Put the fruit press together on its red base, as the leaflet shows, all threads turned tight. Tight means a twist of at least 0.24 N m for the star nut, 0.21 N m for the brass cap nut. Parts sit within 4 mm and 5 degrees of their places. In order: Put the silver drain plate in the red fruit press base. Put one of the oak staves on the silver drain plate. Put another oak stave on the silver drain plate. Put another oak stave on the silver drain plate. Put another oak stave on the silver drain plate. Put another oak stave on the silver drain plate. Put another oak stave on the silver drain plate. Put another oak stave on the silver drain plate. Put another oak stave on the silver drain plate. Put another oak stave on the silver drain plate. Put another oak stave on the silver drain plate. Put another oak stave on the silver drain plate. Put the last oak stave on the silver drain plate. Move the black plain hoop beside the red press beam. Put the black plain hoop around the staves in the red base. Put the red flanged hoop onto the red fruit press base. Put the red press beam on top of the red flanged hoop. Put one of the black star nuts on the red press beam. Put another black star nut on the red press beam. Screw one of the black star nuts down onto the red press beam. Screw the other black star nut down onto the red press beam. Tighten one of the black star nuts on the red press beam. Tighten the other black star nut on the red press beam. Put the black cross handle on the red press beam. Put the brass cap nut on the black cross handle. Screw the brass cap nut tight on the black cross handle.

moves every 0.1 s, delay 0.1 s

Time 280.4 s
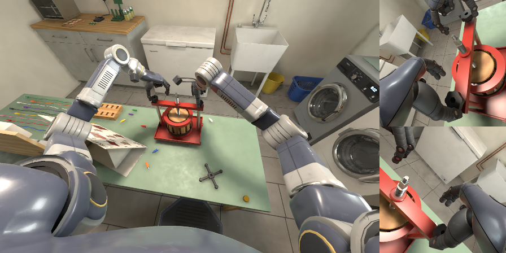C554 R509608374500600500488500599075t514497624i524587625m506587625r490540566l478539560e574583306 L462608381500600499411499455076t522504624i523413626m507413625r490460566l478461559e407583307

R518500515t498510500 L525499493t496489500e503500502
R525499506t495510500 L520499483t504488501
R528499495t491507500 L512499476t512490502
R522500484t489499500e517505493 L500499476t515495502
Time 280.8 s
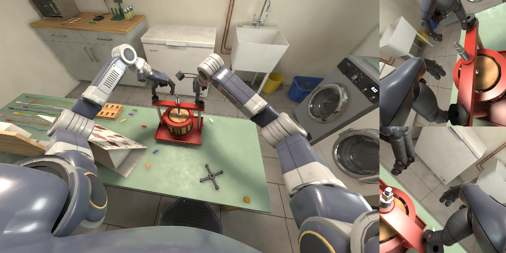C554 R512608378499600500489500599062t526510624i524587625m506587625r490540566l478539560e575582304 L469608379500600500410500456067t499495622i523413626m507413625r490460566l478461559e409583307

R511501476t487491500 L489499478t518503502
R503500475t492489500 L481500481t517511502
R502499481t496493500 L479502486t511515501
R502500491t503497501 L488502494t503510500
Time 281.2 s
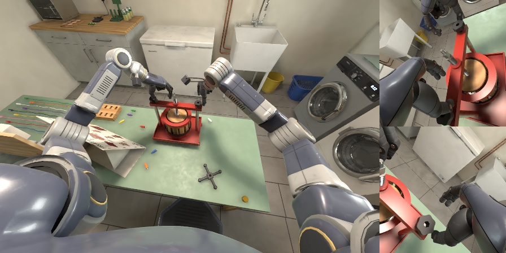C554 R516608372499600501489499599063t511509624i524587625m506587625r490540566l478539560e579585303 L464608372499600500410499456058t518486624i523413626m507413625r490460566l478461559e402586303

Rt505499501 L497501499t496504500
Lt493501500
Lt495499500
hold
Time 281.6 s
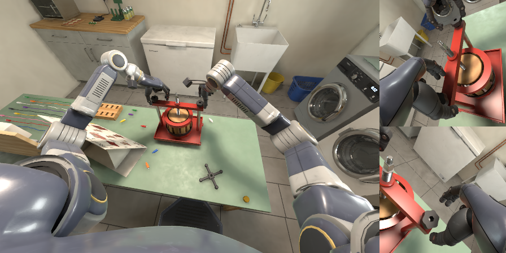C554 R518609370500600500489500599066t514506625i524587625m506587625r490540566l478539560e582586301 L462609371500600499411500455067t518495624i523413626m507413625r490460566l478461559e402587300

hold
hold
R500499499 L500499499
hold
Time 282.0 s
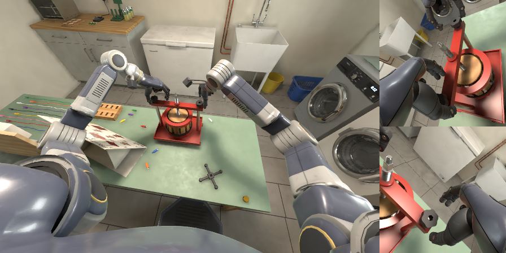C554 R518608370500600500489500599066t515506625i524587625m506587625r490540566l478539560e582586301 L462608371500600499411500455066t515494624i523413626m507413625r490460566l478461559e402587301

hold
L501499498
hold
R497500499 L500499502
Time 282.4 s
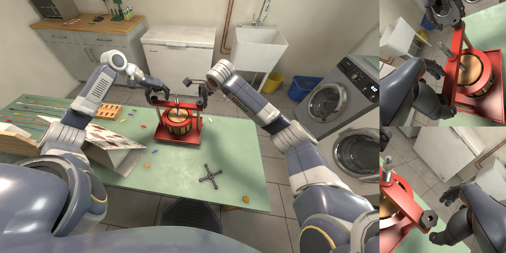C554 R518608370500600500489500599066t515506625i524587625m506587625r490540566l478539560e581586301 L462608371500600499411500455066t515494624i523413626m507413625r490460566l478461559e402587301

R489500501 L499500511
R483499504 L499500518
R481499505 L499500519
R482499507 L503499518t497497500
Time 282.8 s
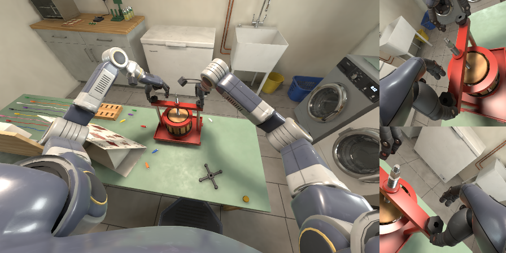C554 R513608371500600500489500599070t511502624i524587625m506587625r490540566l478539560e578585303 L461608376500600499411499455071t519498624i523413626m507413625r490460566l478461559e404585304

R487499513t505507500 L510499516t495493501e510491513
R497500519t504510500 L518499510t495490501e509492511
R509500519t501511500 L523500501t499488501
R519499513t498510500 L522499490t504486501
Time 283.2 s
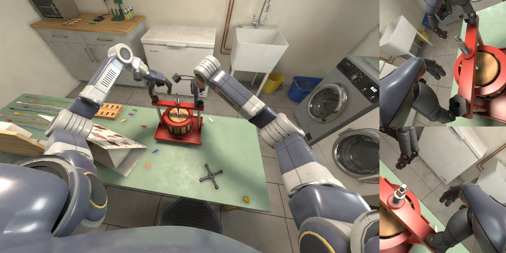C554 R509608377500600500488500599069t520503624i524587625m506587625r490540566l478539560e573583306 L465608382500600499411500455073t508501623i523413626m507413625r490460566l478461559e408582308

R525499502t494507500e514499497 L517499480t509487501
R524499491t491501500 L507499476t514492501
R516500481t490494501 L493500477t515502501
R504501478t493490501 L483500485t512508501
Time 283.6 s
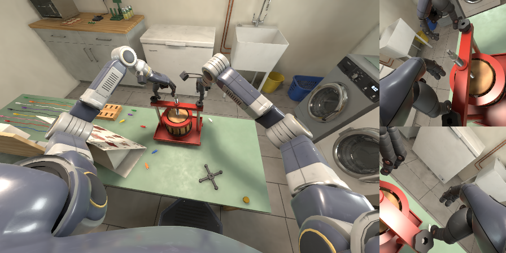C554 R516608377499600500489500599054t516518624i524587625m506587625r490540566l478539560e576582304 L469608375500600499410499456054t513482624i523413626m507413625r490460566l478461559e406583306

R492500481t497490500 L478501497t506510501
R484501488t500492500 L481502508t501510500
R481501497t503494500 L489502516t496508500
R483501506t507497500 L499501519t495507500
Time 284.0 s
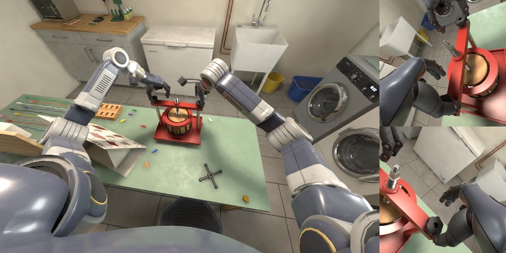C554 R512608371500600500488500599068t507504624i524587625m506587625r490540566l478539560e578585304 L462608376500600499411500455065t528492624i523413626m507413625r490460566l478461559e404585304

R488500514t509502501 L509500518t492501501
R496499519t508507501 L516500511t491494501
R508500520t503509501 L523500503t490487501e507497506
R518500514t500511501 L525500494t489481501
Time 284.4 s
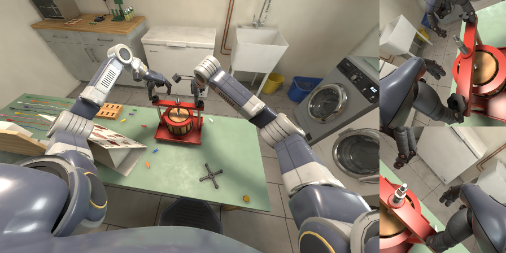C554 R509608377500600500488500599073t519499624i524587625m506587625r490540566l478539560e574583306 L464609382499600499411499455082t520510623i523413626m507413625r490460566l478461559e409583309

R525500504t496510500 L523499484t495478501
R526500493t492507500 L513499477t507480501
R521500482t490498500 L500499475t514485502
R508500476t489490500e511505495 L489500480t518496502
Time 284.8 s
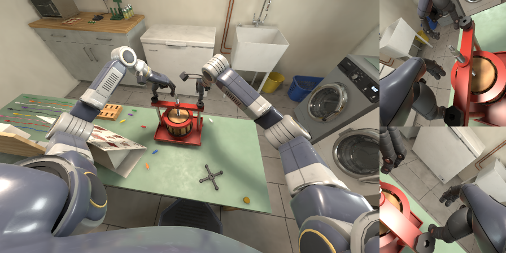C555 R516609377500600500489500599053t520519624i524587625m506587625r490540566l478539560e576583303 L469609376500600500410500457054t499481621i523413626m507413625r490460566l478461559e407584305

R492500477t494487500 L479501492t514507502
R482499486t497490499 L478502505t513514502
R479501498 L483503516t506520502
R482502508t501497500 L492504521t497524502
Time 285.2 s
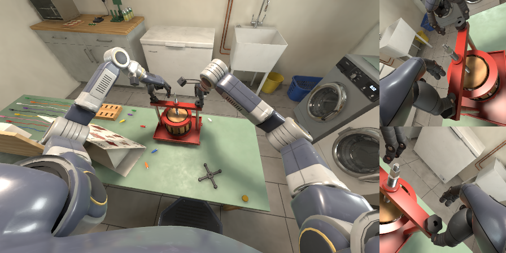C554 R512608371499600501488499599068t510505624i524587625m506587625r490540566l478539560e577585304 L463608376500600499410500456046t528474622i523413626m507413625r490460566l478461559e403585305

R488501516t503500501 L502504520t490527502
R496500520t505504501 L507504514t480526501e508494509
R505500521t503510501 L510504506t475522500e504497504
R514501517t498514501 L509504497t472516500
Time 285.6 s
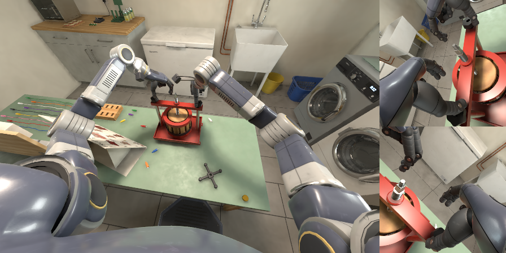C554 R508609377499600500488500599078t520494624i524587625m506587625r490540566l478539560e571583307 L467608382500600499411500454067t538495623i523413626m507413625r490460566l478461559e407583310

R522501508t492516500 L504504489t471511499
R524501497t490512500 L496504484t474507499
R522501489t484512500 L488503485t476504498
R516501485t479508501 L483501491t479502497
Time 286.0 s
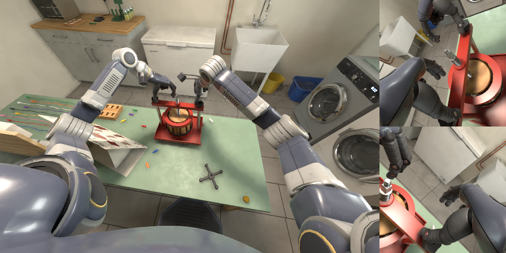C554 R513608377498600500490500599064t536508623i524587625m506587625r490540566l478539560e575583305 L469609375500600499411499454075t519503624i523413626m507413625r490460566l478461559e407584307

R508502484t474502501e509503496 L483500500t483497498
R500502488t472499501e502500499 L488499507t491494499
R494502497t474498500e493497503 L495499513t508492502
R491501506t475502498 L502500516t513493503
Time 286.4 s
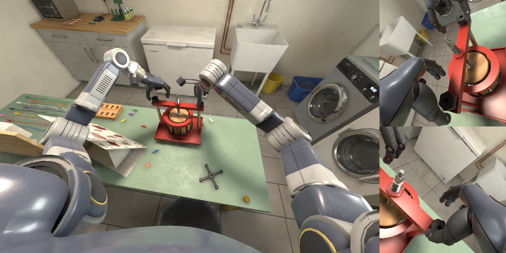C554 R512609371499600500490500599065t520507624i524587625m506587625r490540566l478539560e578585304 L462609377500600499411500455073t501500622i523413626m507413625r490460566l478461559e405585304

R493501514t481505497 L509500515t512495502
R500500519t486509498 L516499508t509493501
R512499521t491514499 L521500499t508491501
R523500517t490515499 L522500491t510489501
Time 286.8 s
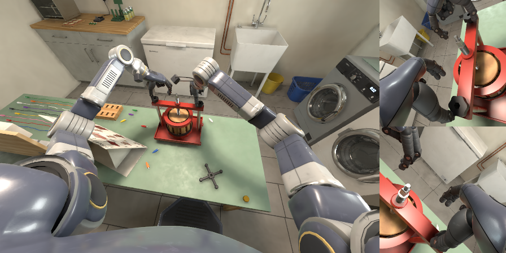C554 R507609376499600499489501599074t511498624i524587625m506587625r490540566l478539560e573583306 L465609382500600500411500455073t508500623i523413626m507413625r490460566l478461559e409583309

R531500508t487518498 L519500482t514489502e495504494
R535501500t482517498 L516499475t519490502
R532501495t483502497 L514499472t522493502
R517497494t505493501 L507501475t522504501
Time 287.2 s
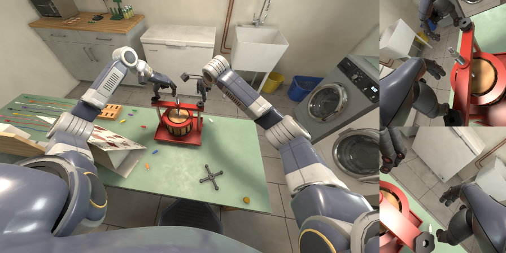C555 R517610378500600500490500599055t502517622i524587625m506587625r490540566l478539560e576583302 L471609375500600499410499457057t513485624i523413626m507413625r490460566l478461559e407583305

R504497497t512490502 L499499488t502506500
Rt512491502 Lt495506500
Lt492505500
hold
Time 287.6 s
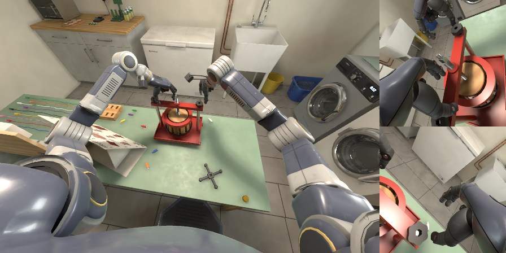C554 R519609379500600500489500599065t513508624i524587625m506587625r490540566l478539560e579584303 L471610373500600499411500455064t519492624i523413626m507413625r490460566l478461559e406586305

Rt501499500
Lt499501500
R502498497 L502498497
R502499498 L502498498
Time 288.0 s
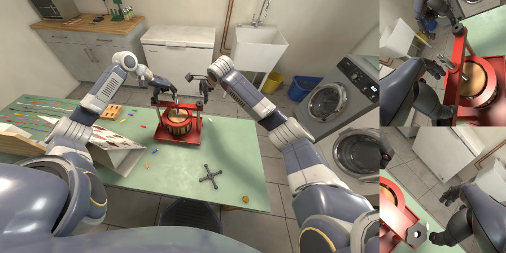C554 R519609378500600500489500599066t515506624i524587625m506587625r490540566l478539560e579584303 L471609372500600499411500455066t515493624i523413626m507413625r490460566l478461559e405586304

R502500499 L502499499
hold
hold
hold
R496499491 L492498501
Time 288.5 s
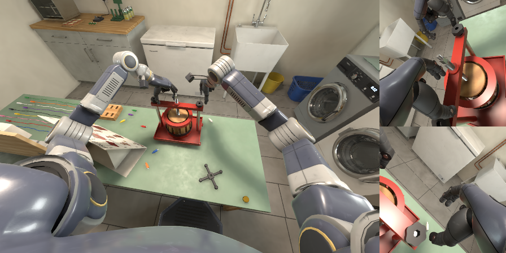C554 R520609378500600500489500599066t515506624i524587625m506587625r490540566l478539560e579585303 L472609372500600499411500455066t515494624i523413626m507413625r490460566l478461559e406586305

R491499484 L484498503
R489500482e500501500 L481499503
R488500483 L481500504
R484500490 L485500511t496503500
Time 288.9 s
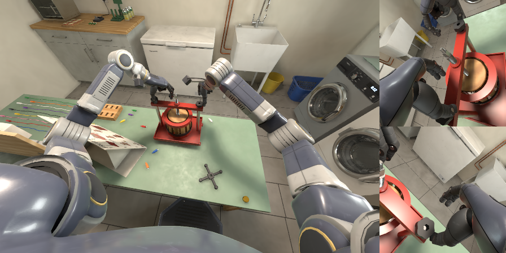C554 R517609373500600501489499599066t513507624i524587625m506587625r490540566l478539560e579585302 L466609373500600499411500455064t519491625i523413626m507413625r490460566l478461559e404586304

R481500498t503500500 L490500518t492503500
R483500509t505502501 L500500520t489499500
R489500517t506504501 L511500518t488493500
R500500520t505509501 L520500510t490487500e509494510
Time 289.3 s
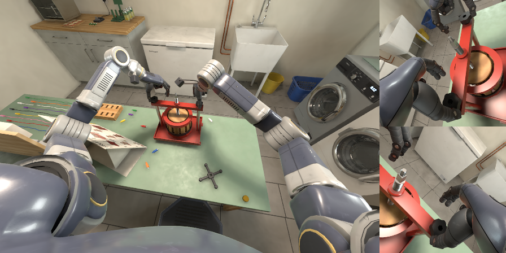C554 R510609373500600500488500599073t513499624i524587625m506587625r490540566l478539560e575585305 L462609380500600499411499455077t519504624i523413626m507413625r490460566l478461559e406584307

R512500519t500512501 L525500499t497485500
R521500511t496513501 L522499487t503486501
R526499501 L516498479t510488501
R524500490t486503500 L504499477t513492502
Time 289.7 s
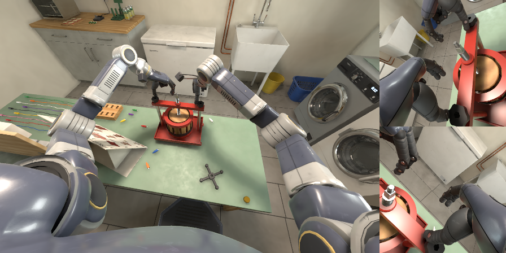C554 R512609378499600500489500599063t528509625i524587625m506587625r490540566l478539560e575583305 L469609380500600500410500456066t500494622i523413626m507413625r490460566l478461559e409583308

R515500480t488493500 L495499477t516497502
R501499477t492490499e508504495 L483500487t514506502
R490499482t496492499e501500499 L478501499t510510501
R483501492t501495500 L482502511t505512501
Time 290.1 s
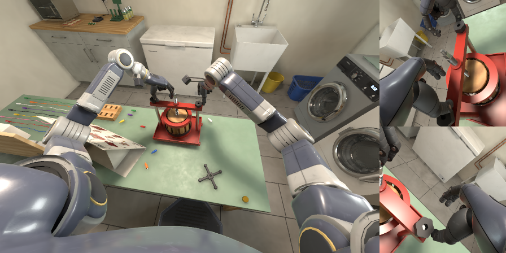C554 R516609373499600501489499599061t513511625i524587625m506587625r490540566l478539560e578585303 L466608374500600500410500456054t517481624i523413626m507413625r490460566l478461559e403586304

R482502501t504497500 L489503519t499513500
R485500509t506500501 L499502520t495515500
R488499516t507504501 L506502518t486515501
R497499520t507508501 L510502511t483514501
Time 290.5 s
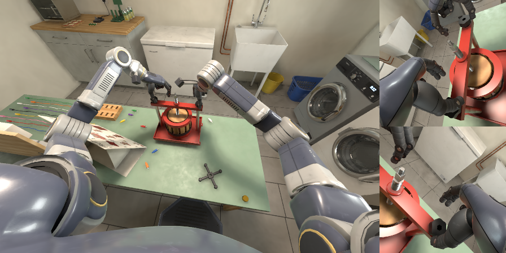C554 R510610373500600500488500599073t511499624i524587625m506587625r490540566l478539560e574585305 L464609379500600498411500455061t537488623i523413626m507413625r490460566l478461559e405584307

R507500521t503514501 L512501504t479507501
R517500515t496516501 L511500495t476502501e499500499
R525500506t493516501 L508500487t476497501e493502494
R526500496t488515501 L500500484t478494500
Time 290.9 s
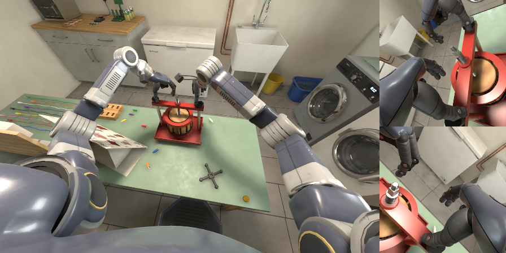C554 R511609378499600500489500599073t530499624i524587625m506587625r490540566l478539560e574583306 L470609380500600499411500454076t531504623i523413626m507413625r490460566l478461559e409584309

R525500489t483514501 L492500486t479492499
R525501487t476511501 L486499494t481492498
R527501489t471505501e519504491 L483499502t483497498
R525502494t466498502 L486500512
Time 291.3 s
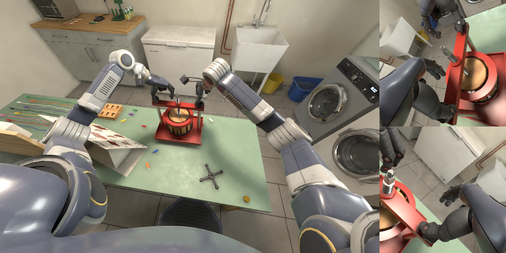C554 R515609373498600501489499599056t543516622i524587625m506587625r490540566l478539560e580586303 L468609374501600499411500455062t517490624i523413626m507413625r490460566l478461559e406585304

Rt460492502 L490500520t479507498
Rt463501500 L501500523t477503497
Rt491499499 L510500523t476495497
Rt506495501 L517499513t482486498
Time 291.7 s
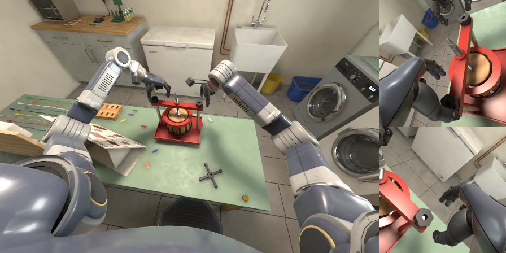C554 R520609373499600501490499599061t507511623i524587625m506587625r490540566l478539560e582586303 L462609379499600498411499454078t514506623i523413626m507413625r490460566l478461559e405584307

Rt510496501 L520499498t495490499
Rt508497501 L516497485t513498502
L509497479t518501503e494504493
L498499480t513502502e490503490
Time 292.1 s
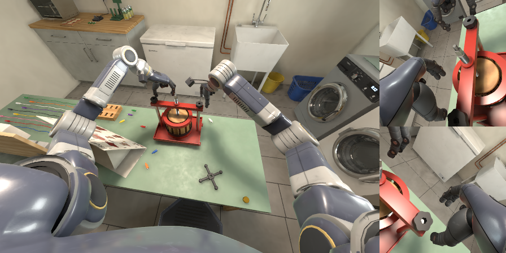C554 R520610371500600500489500599065t514507624i524587625m506587625r490540566l478539560e582586300 L469609379500600499411500455064t499491622i523413626m507413625r490460566l478461559e408584307

L488501483t512508502
L481501493t508510501
L478501501t504510500
L479501502t500508499
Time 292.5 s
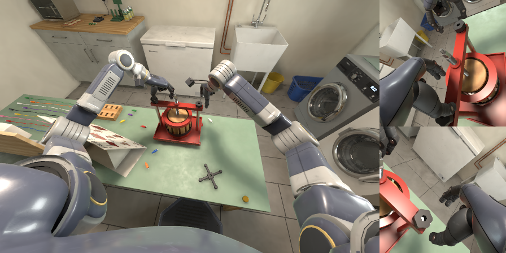C554 R520609372500600500489500599066t515506624i524587625m506587625r490540566l478539560e582586301 L466609374500600500411500455063t519490625i523413626m507413625r490460566l478461559e404585304

L481500500t496506499
L490499499t496501500
Lt496497500
Lt497496500
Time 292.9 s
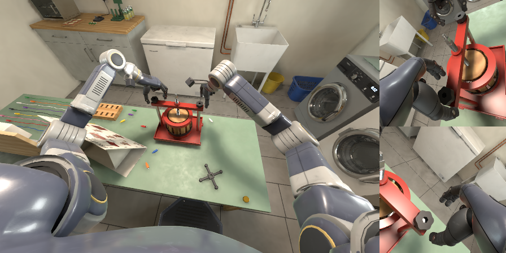C554 R520610372500600500489500599066t515506624i524587625m506587625r490540566l478539560e583586301 L459609374500600499411500455071t518498624i523413626m507413625r490460566l478461559e402586301

hold
Lt499498500
Lt500499500
R500500499 L500500499
R499500500 L499501499
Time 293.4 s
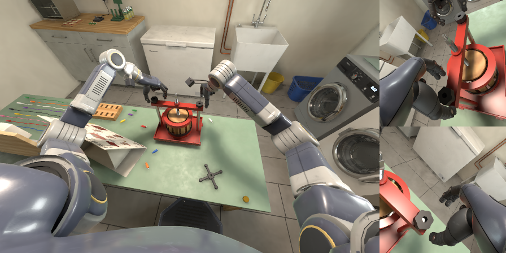C554 R520610372500600500489500599066t515506624i524587625m506587625r490540566l478539560e582586301 L459609374500600499411500455067t515494624i523413626m507413625r490460566l478461559e402586301

hold
hold
hold
L506498506
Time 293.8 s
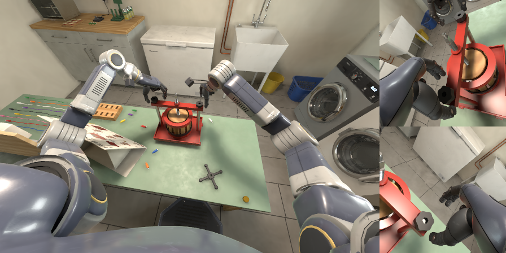C554 R520610372500600500489500599066t515506624i524587625m506587625r490540566l478539560e582586301 L459610374500600499411500455066t515494624i523413626m507413625r490460566l478461559e402586301

L511498513
L512499516
R501500499 L513499516
L518499511t495490501
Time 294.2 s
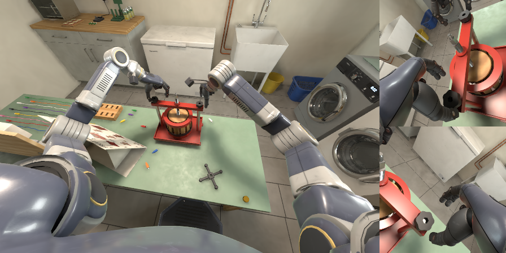C554 R520610372500600500489500599066t515506624i524587625m506587625r490540566l478539560e582586301 L461610379500600499411499455074t519502624i523413626m507413625r490460566l478461559e406584306

L524499504t491485501e508497508
L525499495t491479501e503501502
L523498486t500476501e499505497
L517498481t506472501e495506493
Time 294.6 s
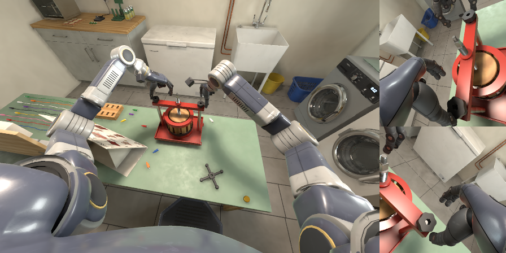C554 R520610372500600500489500599066t515506624i524587625m506587625r490540566l478539560e584586301 L466610381499600499411499455082t508510622i523413626m507413625r490460566l478461559e409583308

L510498480t513470501
L502498485t518469501
L498497492t524472501
L498497500t526476500
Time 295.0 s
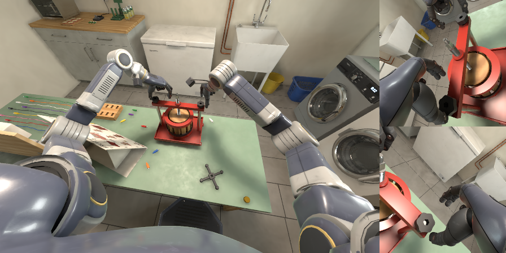C554 R521610372500600500489500599066t515506624i524587625m506587625r490540566l478539560e584586300 L465610375499600500410499455070t496498621i523413626m507413625r490460566l478461559e406585303

L500498508t527479500
L507498512t524480499
L515498512t521481498
L524498507
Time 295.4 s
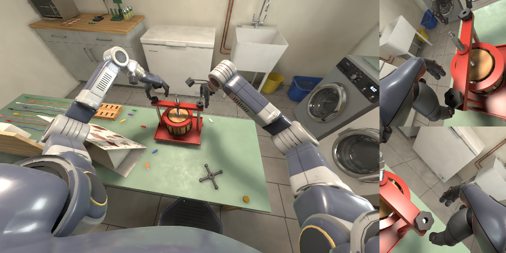C554 R520609372500600500489500599066t515506624i524587625m506587625r490540566l478539560e583586301 L461610379499600499410499456066t514494624i523413626m507413625r490460566l478461559e406583305

L530498500
L529498489
L522499479t514485499e496505495
L502498478t498507502
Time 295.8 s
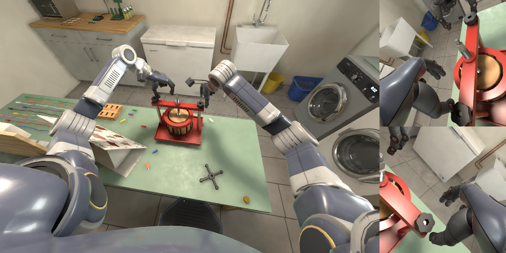C554 R520610372500600500489500599066t515506624i524587625m506587625r490540566l478539560e583586300 L469610380500600499410499457050t524477622i523413626m507413625r490460566l478461559e410583308

L489499482t489516503
L482500491t488516502
L481501499t492510500
L485500508t494507500
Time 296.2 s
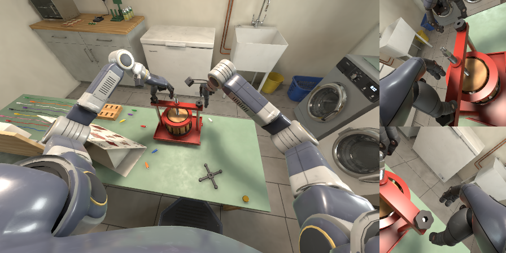C554 R520609372500600500489500599066t515506624i524587625m506587625r490540566l478539560e582586301 L466609374500600500411500455060t521488625i523413626m507413625r490460566l478461559e404585304

L487501516t490512499
L493501520t487515500
L499501521t480516499
L505501516t473513499
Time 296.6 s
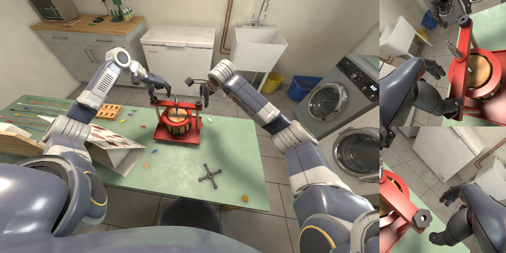C554 R519609373499600501489499599066t515506624i524587625m506587625r490540566l478539560e580586302 L463609378500600498411499455061t535489624i523413626m507413625r490460566l478461559e404584307

L510501509t467507499e507495507
L509500501t464501499
L507500493t464494499
L508500490t468489499
